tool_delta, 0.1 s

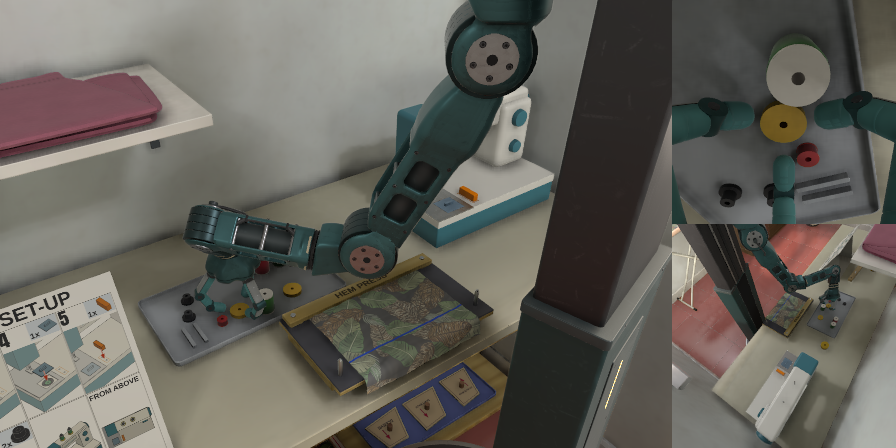R -199 754 854, 0 100 0, -26 0 -96, 49, tips 0 -33 138, 29 17 138, -28 16 138. Base. Camera 771, -1 55 83, 100 2 0

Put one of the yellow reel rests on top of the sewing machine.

R500499509499500499494t500501499i496497499m504498499 B500500500
